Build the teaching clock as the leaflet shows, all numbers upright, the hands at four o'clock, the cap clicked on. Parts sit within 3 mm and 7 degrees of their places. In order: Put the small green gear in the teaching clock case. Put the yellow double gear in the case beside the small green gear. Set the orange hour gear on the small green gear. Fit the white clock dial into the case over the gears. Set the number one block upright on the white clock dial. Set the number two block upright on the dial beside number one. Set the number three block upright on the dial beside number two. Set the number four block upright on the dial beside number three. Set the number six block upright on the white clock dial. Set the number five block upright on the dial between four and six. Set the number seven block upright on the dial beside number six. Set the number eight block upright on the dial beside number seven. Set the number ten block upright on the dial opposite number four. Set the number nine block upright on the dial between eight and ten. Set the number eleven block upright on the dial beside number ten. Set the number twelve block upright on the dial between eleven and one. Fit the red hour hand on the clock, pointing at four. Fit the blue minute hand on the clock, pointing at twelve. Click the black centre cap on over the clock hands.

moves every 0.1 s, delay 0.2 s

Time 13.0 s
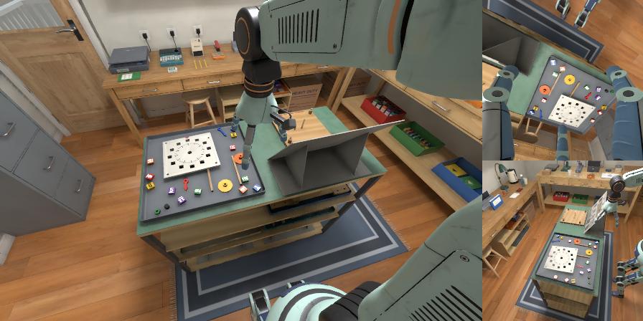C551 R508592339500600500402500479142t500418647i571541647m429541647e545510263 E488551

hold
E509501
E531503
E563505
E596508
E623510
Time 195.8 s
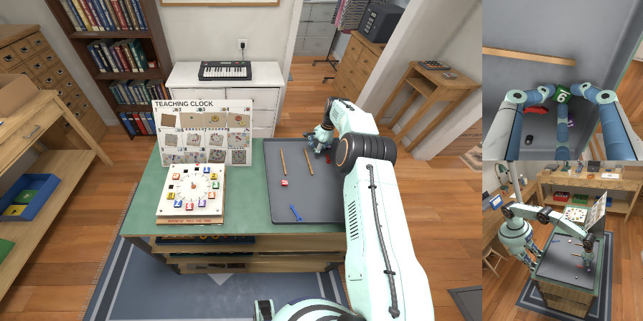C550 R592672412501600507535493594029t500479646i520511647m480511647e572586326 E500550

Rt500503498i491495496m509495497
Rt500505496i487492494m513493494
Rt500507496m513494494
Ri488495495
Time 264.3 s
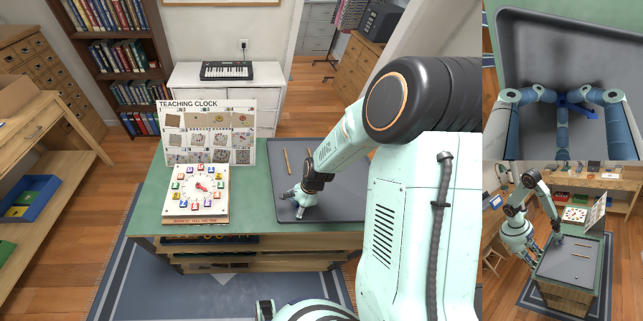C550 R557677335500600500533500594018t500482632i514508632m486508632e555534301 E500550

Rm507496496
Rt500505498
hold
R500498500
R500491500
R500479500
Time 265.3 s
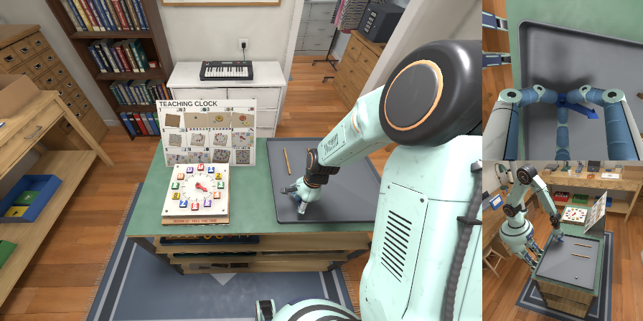C550 R556665335500600500533500594017t500483632i514507631m486508632e554528294 E500550

R448478509499495500500
R440491511499494500500
R437498512500494500500
R436500511500494501500
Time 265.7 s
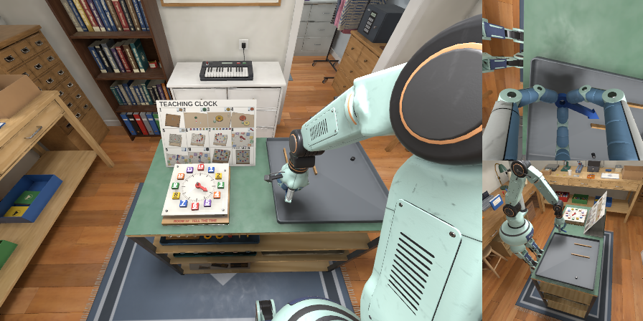C550 R539651338500600500527500596017t500483632i514507631m486508632e548520283 E500550

R435501511500494501500
R437500511500494502500
R437500511500494502500
R438501511500494501500
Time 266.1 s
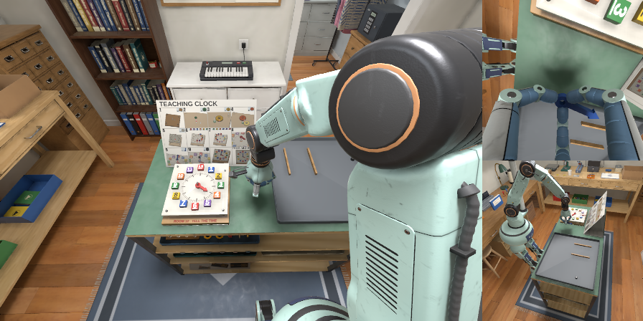C550 R510650343500600500518500598017t500483632i514507631m486508632e536524286 E500550

R437501511500493501500
R436501511500493501500
R437500511501494501500
R441502510501495501500
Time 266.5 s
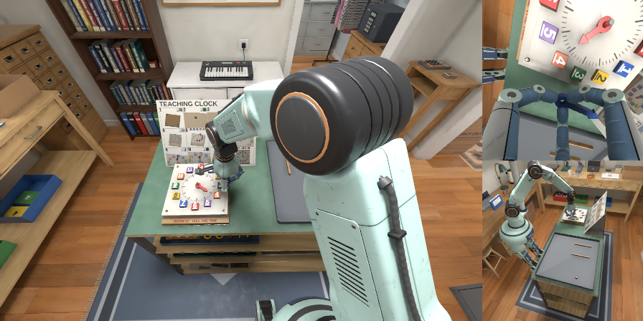C550 R487650347500600500510500600017t500483632i514507631m486508632e523532291 E500550

R450507508500495501500
R464512506500496501500
R480514504
R494513502
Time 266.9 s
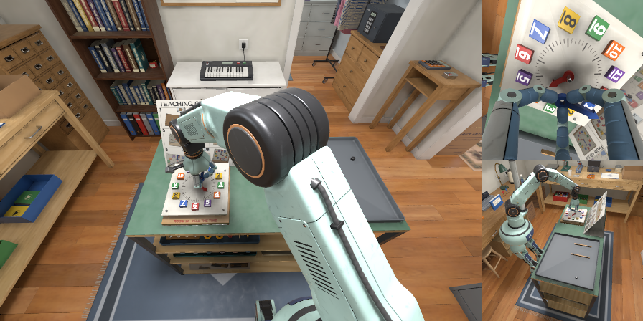C550 R459652351500600500501500600017t500483632i514507631m486508632e510543295 E500550

hold
hold
R500500500
hold
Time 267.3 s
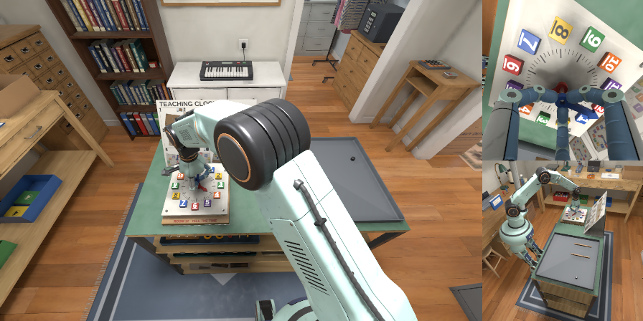C550 R456656352499600500500500600017t500483632i514507631m486508632e506547296 E500550

R499501499
R498503498501499500500
R498505498501498499500
R499505499
R500503501
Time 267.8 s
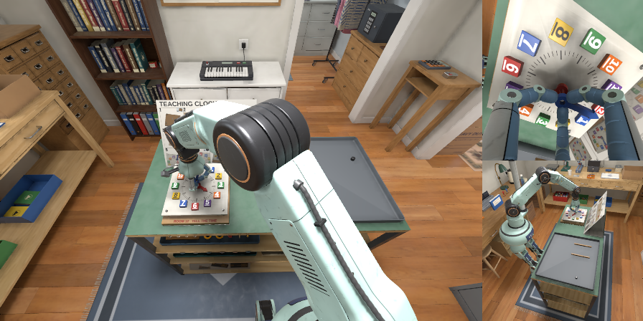C550 R456657351499600501499499600017t500483632i514507631m486508632e506547296 E500550

R501502501
R501502501
R500502500
R500503500
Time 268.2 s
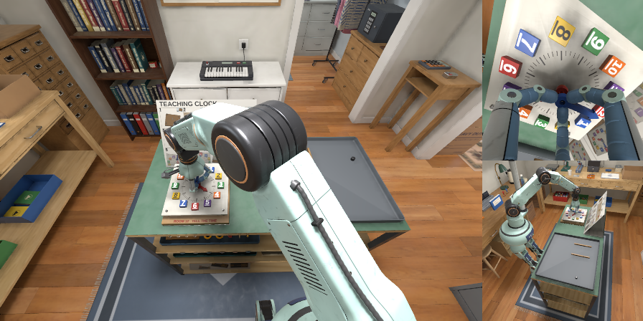C550 R456659351500600501498499600017t500483632i514507631m486508632e505548296 E500550

R500506500
R500508500
R500508500
R500507500
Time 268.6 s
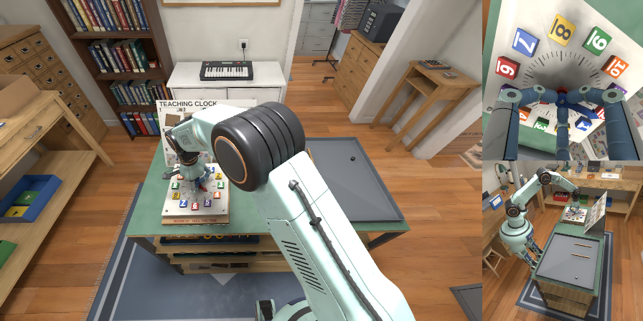C550 R456660352500600501498499600017t500483632i514507631m486508632e505549297 E500550

hold
hold
hold
Rt500503499i495498498m505497497
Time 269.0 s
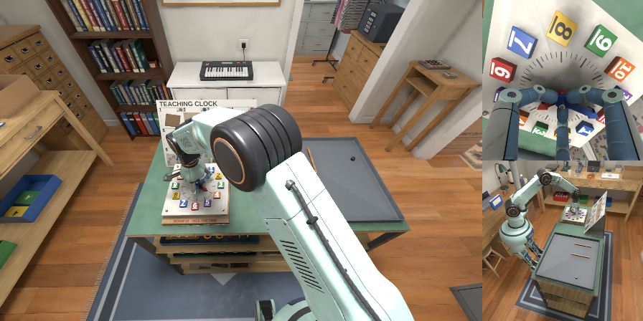C550 R456663352500600501498499600017t500483631i514507632m486508632e504550298 E500550

Rt500501499i499499499m501499499
Rt500498500i501501500m499501500
Rt500496500i503502500m497502500
Ri503502500m497502500
hold
Ri502501500
Rt500499501m499501501
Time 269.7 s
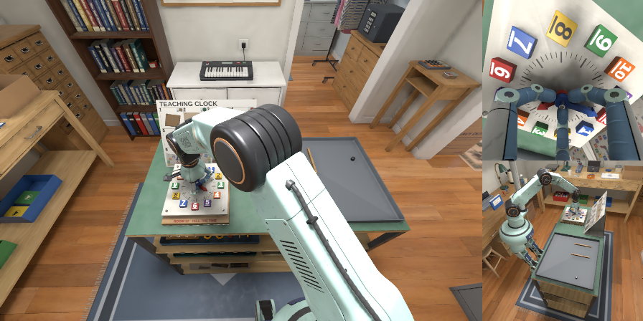C550 R456663351500600501498499600023t500480632i516509632m483510632e504550298 E500550

R500498500t500498501i503502501m498501501
R500490500
R506482501
R523481505
R541484510
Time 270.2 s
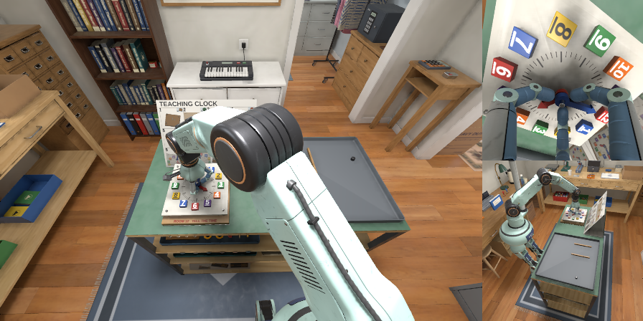C550 R456661352500600501498499600028t500478632i519511632m481511633e505549297 E500550

R554491514
R561498515500500499500
R563501516
R562500516501499499500
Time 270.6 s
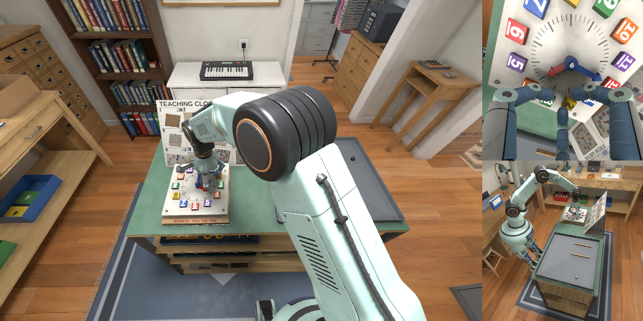C550 R471654356499600501498499600030t500477632i520511633m481511633e514542297 E500550

R561500515
R561500515
R562500516
R561500515501500499500
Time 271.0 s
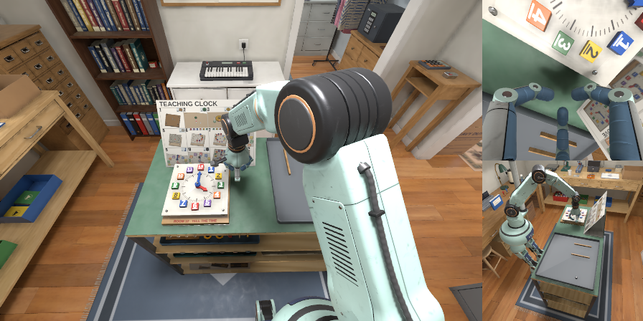C550 R499655363500600502497498600030t500477632i520511633m481511633e527537299 E500550

R561501515
R561500515
R563500516500500498500
R563500516
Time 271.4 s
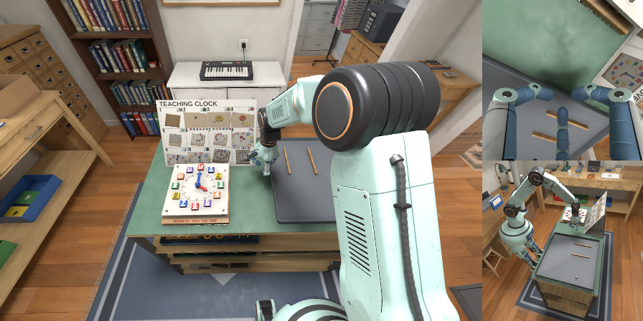C550 R526655369500600503497497600030t500477632i520511633m481511633e540536302 E500550

R561501515501500499500
R562500515
R560500515501499499500
R561500516
